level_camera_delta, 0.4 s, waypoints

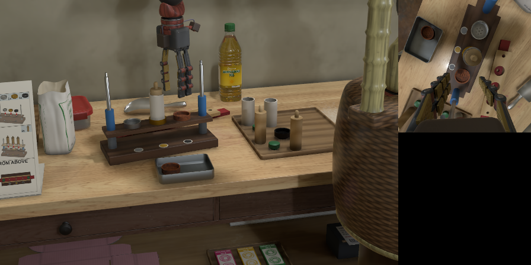R -84 556 1675, 0 100 -1, -68 1 74, 68. Camera 742, -1 39 92, 100 3 0

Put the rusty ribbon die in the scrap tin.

R515555502500495500500
